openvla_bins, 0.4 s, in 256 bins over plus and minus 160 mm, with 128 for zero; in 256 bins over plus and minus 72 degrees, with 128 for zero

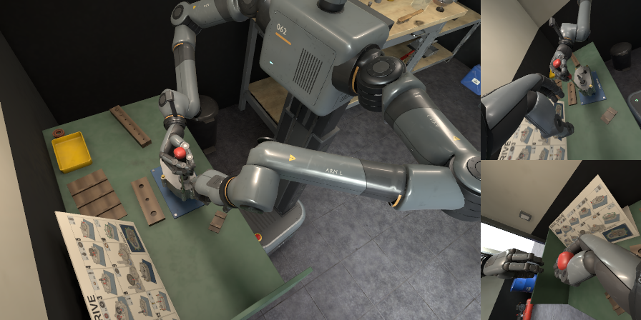R -137 16 780, 72 61 -32, -67 72 -14, 0, tips 16 41 122, 24 51 124, 6 52 123, -14 59 121. L -64 95 711, -11 56 82, 78 56 -28, 58, tips 16 -9 124, 27 -84 125, 6 -84 125, -13 -40 67. Base. Camera 1807, 10 -57 -82

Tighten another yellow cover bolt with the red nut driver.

113 133 122 123 157 170 0 128 128 128 128 128 128 128 128 128 128 128 128 128 128 128 128 128 128 154 128 128 128 128 128 128 128 128 128 128 128 128 128 128 128
